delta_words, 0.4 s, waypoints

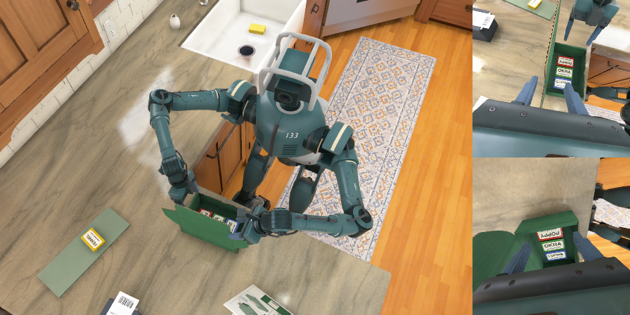R -202 1281 634, 17 98 -11, 38 4 92, 84. L -27 1171 476, -61 76 21, 39 7 92, 53. Base. Camera 1402, -2 84 54, 100 2 0

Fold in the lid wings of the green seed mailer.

R left 74 up 19 away 16 tipnear 10 ccw 1 tipright 15 close 31 L right 0 tipaway 0 B500500500
